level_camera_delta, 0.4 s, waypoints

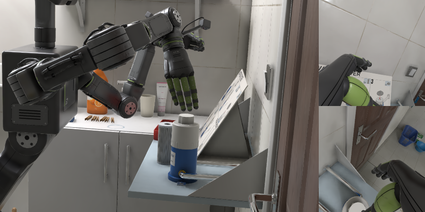R 96 246 1337, 24 95 21, 10 19 -98, 95, tips 15 -8 124, 21 102 125, 4 102 125, -12 103 122, -28 100 105. L 100 148 1798, 17 37 -91, -93 36 -2, 96, tips 15 12 123, 21 -106 124, 4 -106 125, -13 -107 122, -28 -104 102. Base. Camera 498, 1 20 98, 100 -5 0

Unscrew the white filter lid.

R498513548478514529499t500500501i500499500r500500500l500501500 L500500501500500500500 B500500500
